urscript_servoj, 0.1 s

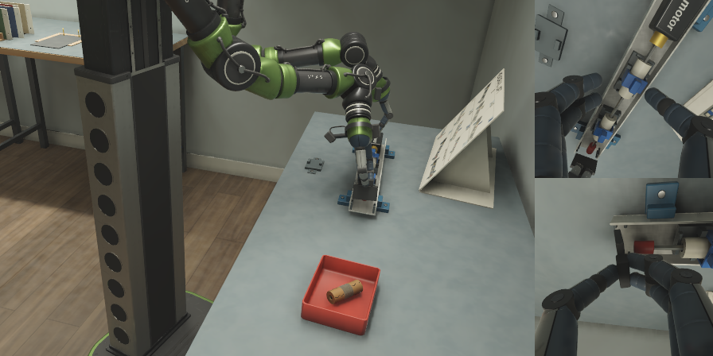R joints -56 29 54 -46 -105 -48, 472 153 95, 29 -8 -95, -25 95 -16, 6, tips 0 -12 144, 12 11 146, -12 11 146. L joints 25 -15 118 -9 -63 -167, 392 383 128, 0 0 -100, 80 60 0, 44, tips 0 31 145, 12 -30 147, -12 -30 147. Torso joints 794. Base. Camera 773 -929 671, -41 78 -47, 87 49 5
servoj([-0.9794, 0.5127, 0.9345, -0.8057, -1.8369, -0.8351]) # right
rq_move(243) # right
set_thumb([0.000, -0.012, 0.144]) # right
set_index([0.012, 0.011, 0.146]) # right
set_middle([-0.012, 0.011, 0.146]) # right
servoj([0.4349, -0.2681, 2.0600, -0.1525, -1.1058, -2.9107]) # left
rq_move(165) # left
set_thumb([0.000, 0.031, 0.145]) # left
set_index([0.012, -0.030, 0.147]) # left
set_middle([-0.012, -0.030, 0.147]) # left
set_torso([0.794])
set_base([0.000, 0.000, 0.0000])

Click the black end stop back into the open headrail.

servoj([-0.9771, 0.5151, 0.9167, -0.7980, -1.8212, -0.8227]) # right
rq_move(255) # right
set_thumb([0.000, 0.009, 0.133]) # right
set_index([0.012, -0.007, 0.138]) # right
set_middle([-0.012, -0.005, 0.139]) # right
set_index([0.012, -0.030, 0.146]) # left
set_middle([-0.012, -0.030, 0.146]) # left
